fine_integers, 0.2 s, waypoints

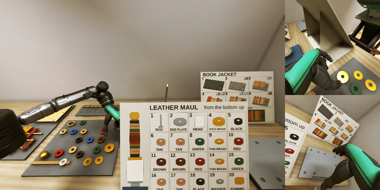R 379 -425 251, 0 0 -100, 97 -26 0, 96, tips 15 -12 123, 21 106 124, 4 106 125, -13 107 122, -28 104 102. L 483 161 71, -46 12 -88, 23 97 0, 42, tips 15 -8 124, 15 -86 125, 6 -44 74, -10 -40 66, -22 -39 60. Base. Camera 158 6 464, 87 6 -49, 7 -100 -1
37893,-42548,25102,-24907,-19077,41,9600,1495,-1203,12307,2111,10564,12424,395,10632,12533,-1254,10667,12163,-2814,10435,10223,48289,16076,7077,-3105,-26326,-851,4187,1477,-789,12438,1483,-8595,12548,644,-4356,7369,-968,-3993,6622,-2156,-3879,5953,0,0,0

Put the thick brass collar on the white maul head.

37878,-42532,25117,-24910,-19080,40,9600,1492,-1201,12307,2112,10562,12425,393,10631,12533,-1256,10666,12164,-2816,10434,10224,46913,17622,5244,-3909,-26231,-1054,4204,1473,-813,12438,1486,-8612,12548,645,-4357,7379,-971,-3996,6636,-2138,-3879,5955,11,-12,2
